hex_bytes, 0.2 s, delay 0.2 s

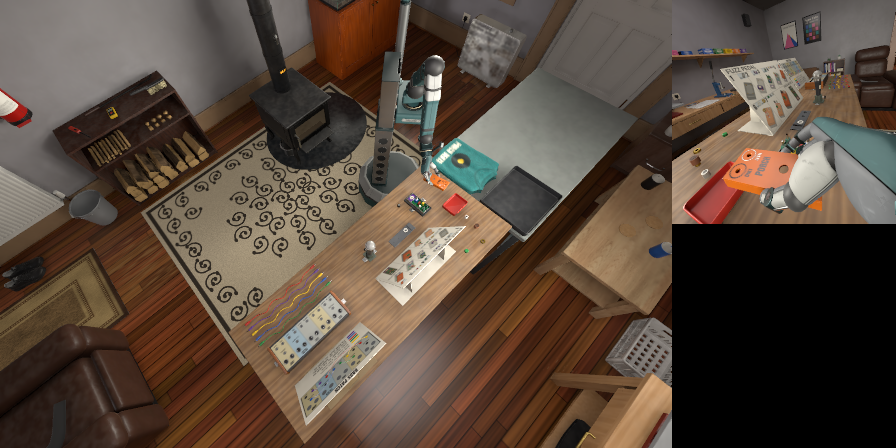R 449 1434 923, 57 63 -52, -68 0 -74, 35, tips 14 12 124, 16 80 126, 6 45 63. Base. Camera 1551, -7 90 42, 100 7 0

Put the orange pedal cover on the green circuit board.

830A167D177380284BCA2800800800800800800800800800800800800
